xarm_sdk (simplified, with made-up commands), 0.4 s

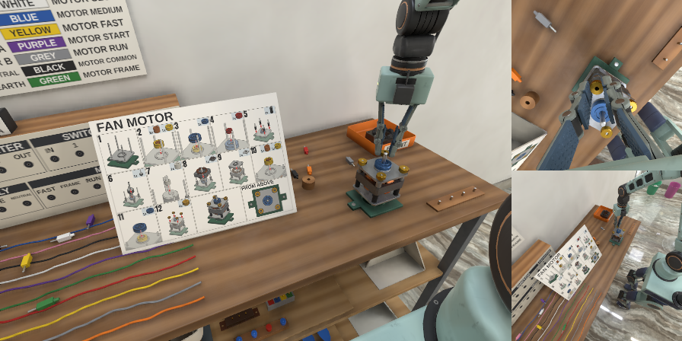R 440 -224 138, 0 0 -100, -64 -77 0, 18. Base. Camera 16 244 489, 77 -24 -59, -33 -94 -6
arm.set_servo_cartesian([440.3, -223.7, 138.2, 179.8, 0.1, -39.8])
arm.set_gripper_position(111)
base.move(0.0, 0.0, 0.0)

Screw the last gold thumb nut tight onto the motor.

arm.set_servo_cartesian([440.2, -223.8, 133.3, 179.8, -0.4, -41.8])
arm.set_gripper_position(54)
base.move(-0.1, 0.0, 0.0)
